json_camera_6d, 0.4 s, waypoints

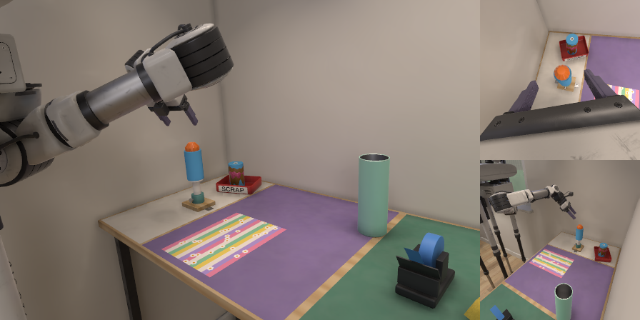R -187 -122 1020, 31 54 78, 92 3 -38, 90. Base. Camera 1232, -7 -96 -25
{"arm": {"position": [-0.187, -0.122, 1.020], "rotation": [0.228, -0.840, 0.493, 0.923, 0.025, -0.384], "gripper": 0.090}, "base": [0.000, 0.000, 0.000]}

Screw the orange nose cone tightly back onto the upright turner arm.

{"done": true}
